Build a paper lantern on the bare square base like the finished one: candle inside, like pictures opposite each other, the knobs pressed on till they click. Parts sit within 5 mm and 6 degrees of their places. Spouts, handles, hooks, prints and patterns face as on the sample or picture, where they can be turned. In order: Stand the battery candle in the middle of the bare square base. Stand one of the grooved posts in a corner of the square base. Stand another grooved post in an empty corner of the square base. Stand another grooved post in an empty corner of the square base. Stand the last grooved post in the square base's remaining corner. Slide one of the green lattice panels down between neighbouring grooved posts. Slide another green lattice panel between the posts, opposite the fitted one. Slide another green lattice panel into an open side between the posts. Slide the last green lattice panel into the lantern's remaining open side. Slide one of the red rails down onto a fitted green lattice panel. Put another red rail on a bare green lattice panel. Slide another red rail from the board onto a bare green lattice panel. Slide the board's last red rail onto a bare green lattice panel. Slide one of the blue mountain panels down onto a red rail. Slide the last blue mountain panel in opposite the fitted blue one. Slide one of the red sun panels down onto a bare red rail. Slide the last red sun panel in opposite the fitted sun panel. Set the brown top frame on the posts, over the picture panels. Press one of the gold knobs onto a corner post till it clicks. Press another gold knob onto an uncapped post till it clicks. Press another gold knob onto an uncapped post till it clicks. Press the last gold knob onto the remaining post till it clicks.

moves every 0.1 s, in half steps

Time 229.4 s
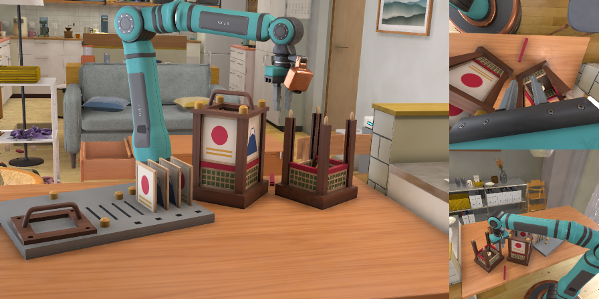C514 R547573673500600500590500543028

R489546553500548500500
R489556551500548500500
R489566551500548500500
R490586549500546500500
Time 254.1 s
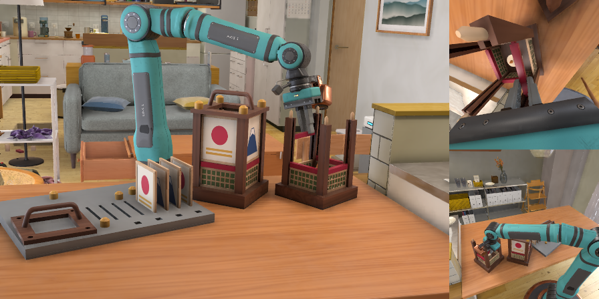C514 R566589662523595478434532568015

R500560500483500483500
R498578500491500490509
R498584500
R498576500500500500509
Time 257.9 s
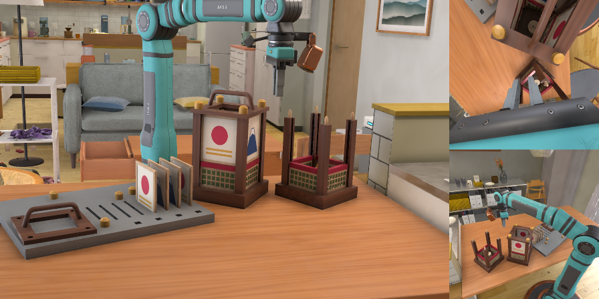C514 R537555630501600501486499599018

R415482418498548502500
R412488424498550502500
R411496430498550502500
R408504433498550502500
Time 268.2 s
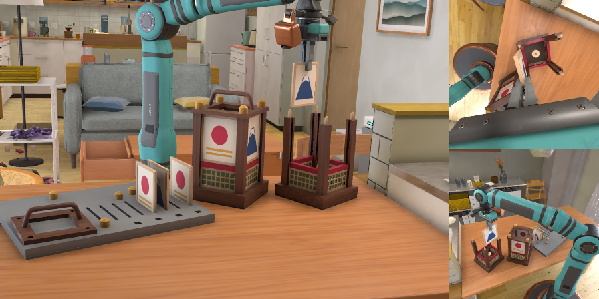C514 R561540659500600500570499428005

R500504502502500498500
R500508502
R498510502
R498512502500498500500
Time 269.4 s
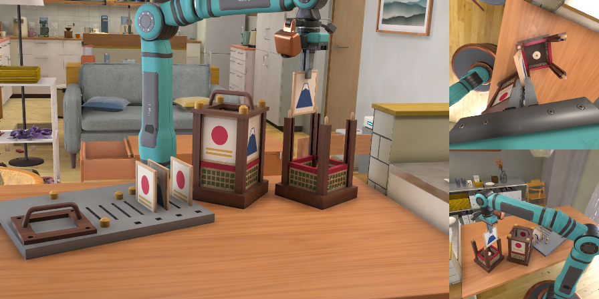C514 R561547659501600501570500429005

R498512502
R498510502
hold
hold
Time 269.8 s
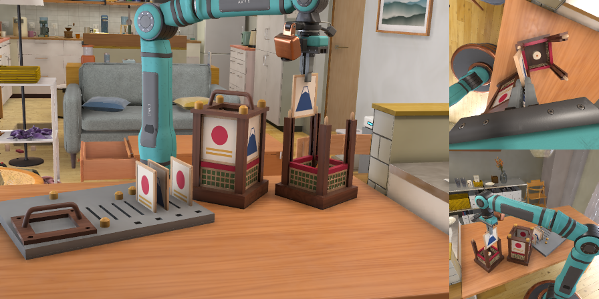C514 R561549659501600501570500429005

hold
hold
R498516500
R498538500
R498560500
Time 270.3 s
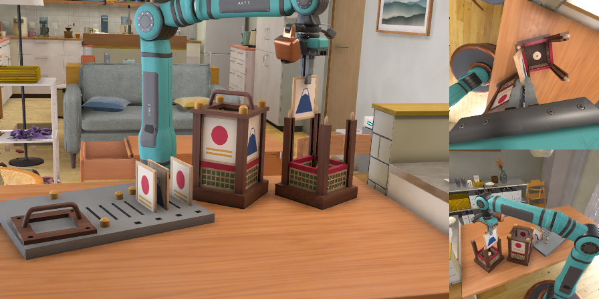C514 R561551659501600501570500429005

R498572500500502500500
R498578500
R500580498
R500580498
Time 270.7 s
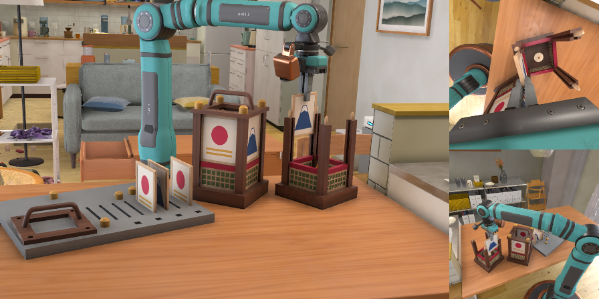C514 R561564658501600501570500428005

R500578500
R498564500
R498548500
R498532500
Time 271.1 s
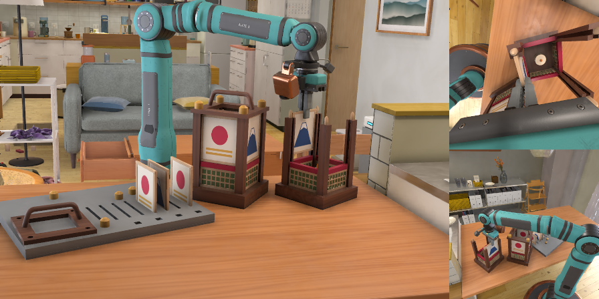C514 R562576658501600501570500428005

R498524502
hold
hold
R498500502
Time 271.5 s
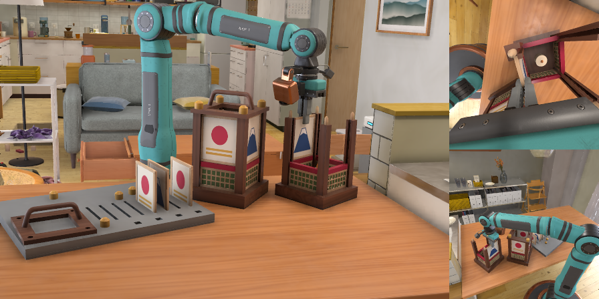C514 R562580658501600501570500428005

hold
hold
hold
R498498500500500500513
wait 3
R498498502
hold
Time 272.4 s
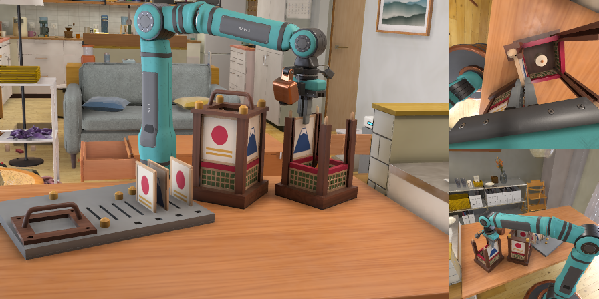C514 R562580658500600501570500428013

hold
hold
hold
hold
R498476502
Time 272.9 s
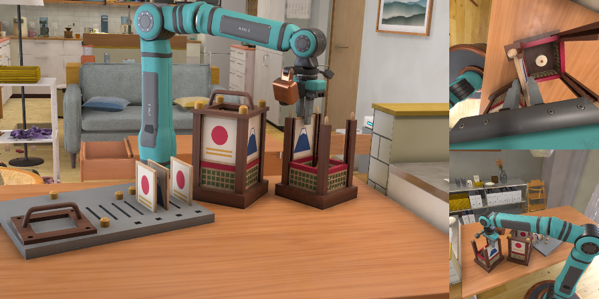C514 R562580658501600501570500428018

R498450502
R494416499
R485396493500496500500
R463390479500486500500
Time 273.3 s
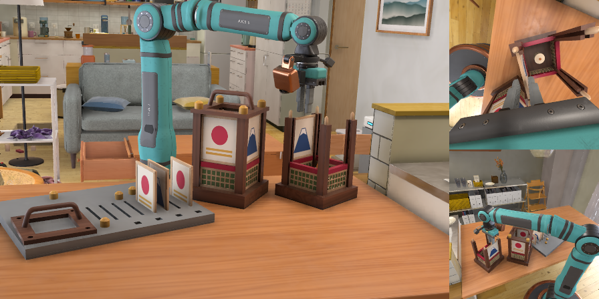C514 R561569658500600501570500428018

R437400467500476500500
R413420453500466500500
R396438444500460500500
R388450440498458500500
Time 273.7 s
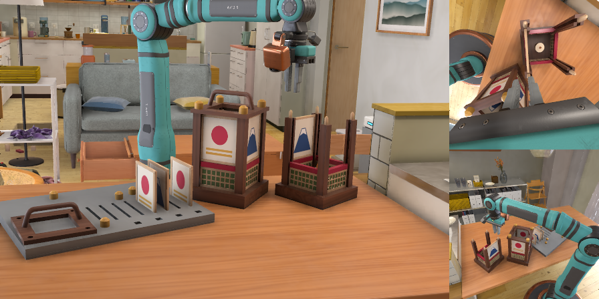C514 R549554651501600501581500441018

R385458438498456502500
R383466437498456502500
R381474435498454502500
R379486435498454500500
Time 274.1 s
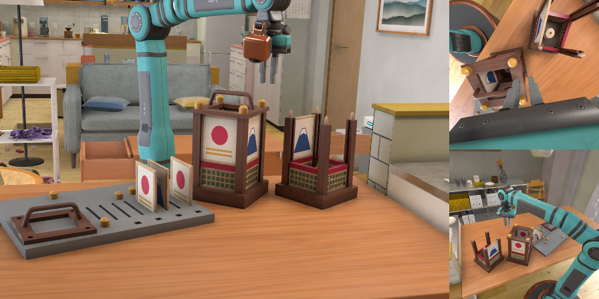C514 R530548640501600500593500464018

R379498435498454502500
R381514435500454502500
R383528435500454502500
R385542438500456502500
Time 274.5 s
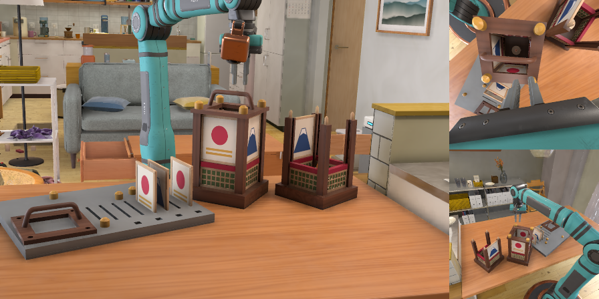C514 R510550629501600501599500490018

R388552440498458502500
R392562443498460502500
R398570444498460500500
R402580445498462500500
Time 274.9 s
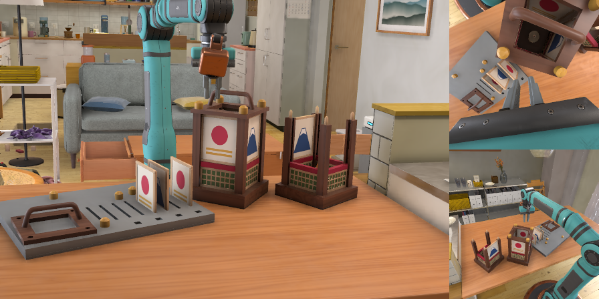C514 R492559619501600500599499514018

R404584447498462502500
R406586447498464502500
R405586449500464502500
R407588450500464502500
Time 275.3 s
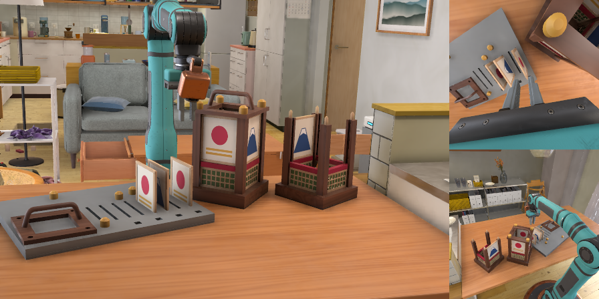C514 R476573610501600500594499535018

R411588450500464502500
R424586459498470502500
R442580470498478500500
R465572482498486500500
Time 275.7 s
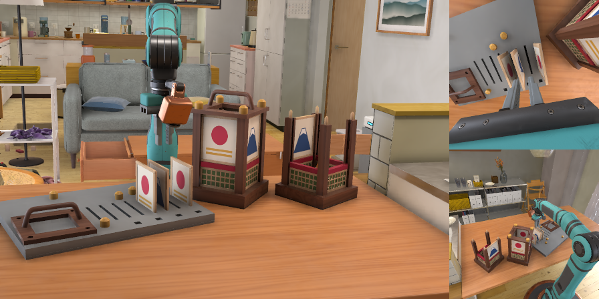C514 R463588603500600500586499551018

R481558491
R492536497500496502500
R496516501
hold
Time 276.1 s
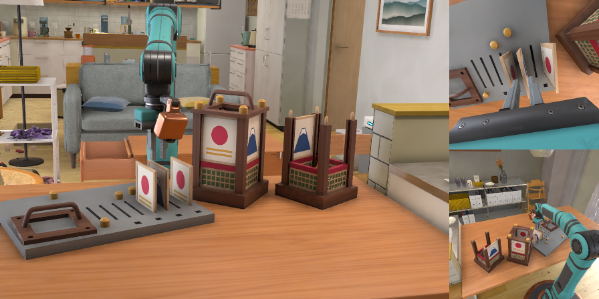C514 R460595601500600500584500554018

R500500502
hold
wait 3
R504498503
hold
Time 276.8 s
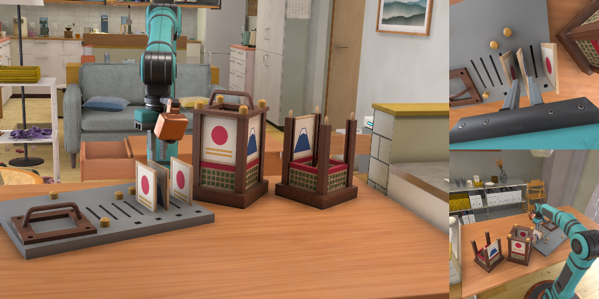C514 R461596602500600500584500554018

hold
hold
hold
R499516504
R497532504
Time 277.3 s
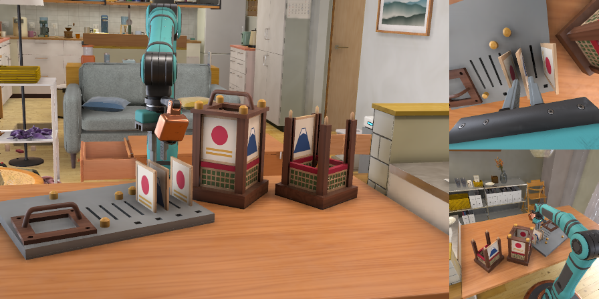C514 R461597602500600500584500554018

R497544504
R500544502
R500530502
hold
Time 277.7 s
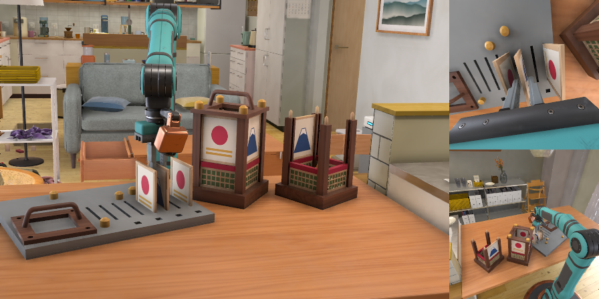C514 R461604602500600500584500554018

R500502502
hold
hold
R500498502500500500493
hold
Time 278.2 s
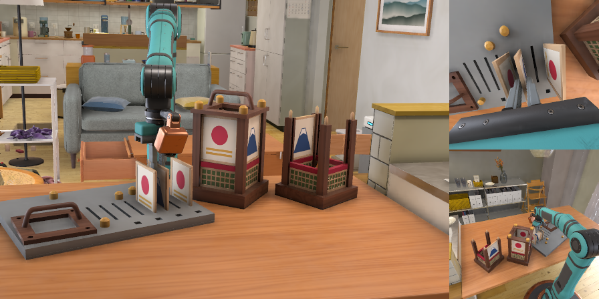C514 R460604602500600500584500554011

R500498502500500500496
hold
R500498502500500500497
hold
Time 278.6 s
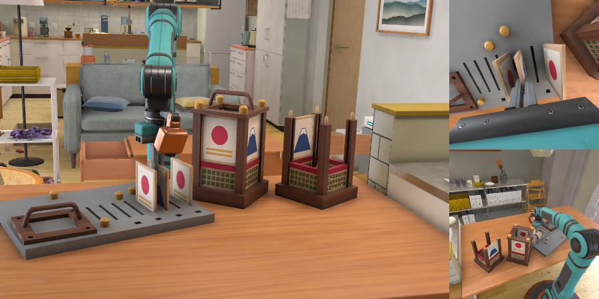C514 R460604602500600500584500554005

hold
R500498502500500500504
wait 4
R502474502
R502446502
R504408501500502500500
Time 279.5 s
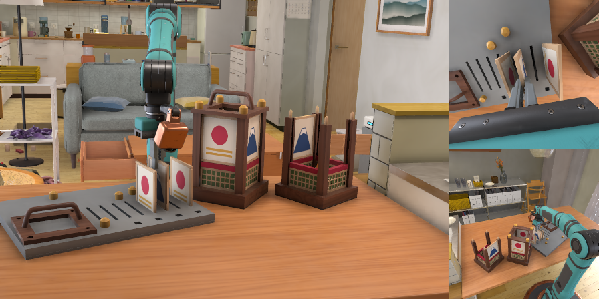C514 R461599602500600500584500554005

R511384498500504500500
R528372489500508500500
R548374478500514500500
R575388466500522500500
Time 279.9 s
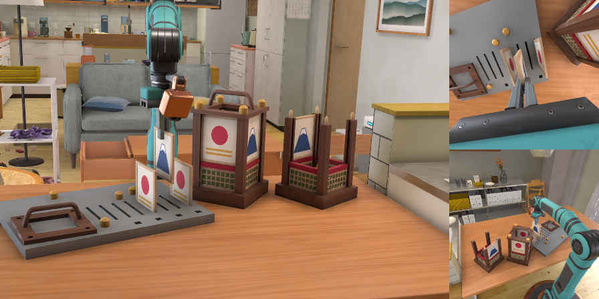C514 R466579599500600500587500549005

R595404455500528500500
R608418450500530500500
R614424449500532498500
R618428451500534498500
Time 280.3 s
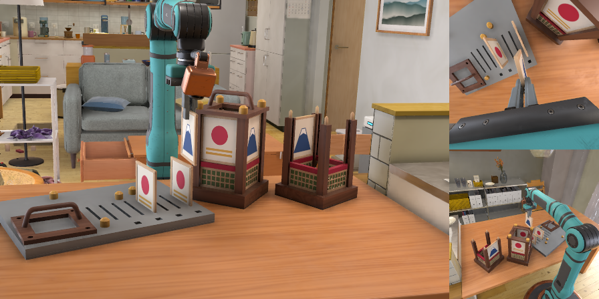C514 R483565591500600500594500533005

R619428455500534498500
R623430468500536500500
R627432481498538500500
R632438502498540500500
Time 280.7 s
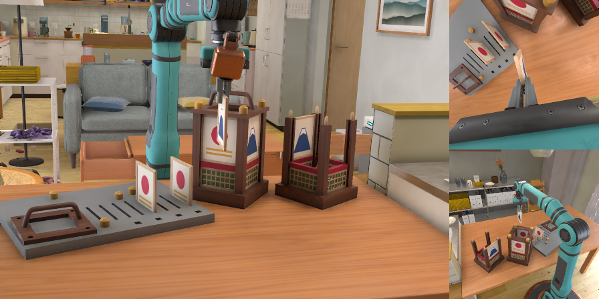C514 R504553585499600500599501512005

R633442519498542498500
R632448535500542498500
R628452548500542498500
R625458562500540498500
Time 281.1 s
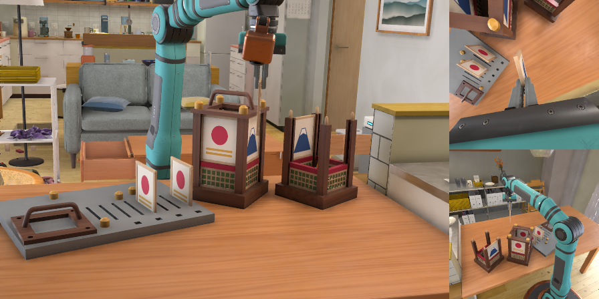C514 R526545590500600499599500488005

R622464572500540500500
R618468581500540500500
R613472588500540498500
R610474594500538498500
